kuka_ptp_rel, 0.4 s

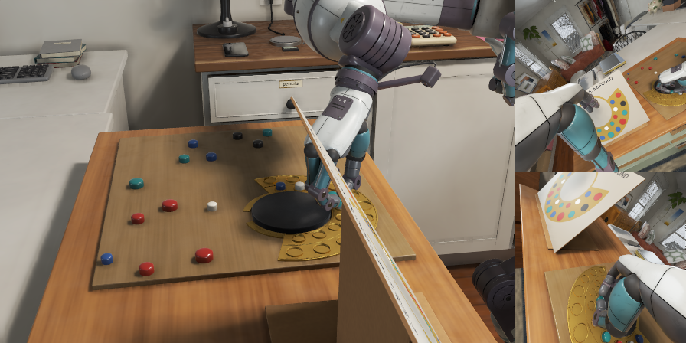R joints 133 18 -91 112 63 -68 62, 644 212 39, 1 1 -100, 77 64 1, 2, tips 24 41 133, 27 70 136, 9 55 79. L joints 42 87 45 115 93 -103 24, 507 527 321, 0 0 -100, -100 0 0, 119, tips 21 14 152, 30 -130 154, 6 -130 154. Torso joints 267. Base. Camera 858 1009 479, -11 -90 -43, -99 13 -2

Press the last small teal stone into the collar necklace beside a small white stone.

R: PTP_REL {A1 -0.88, A2 0.00, A3 -0.39, A4 1.03, A5 -1.49, A6 -0.24, A7 1.13}
R: GRIP(0.0)
L: PTP_REL {A1 0.09, A2 -0.10, A3 0.11, A4 0.08, A5 0.00, A6 -0.16, A7 0.02}
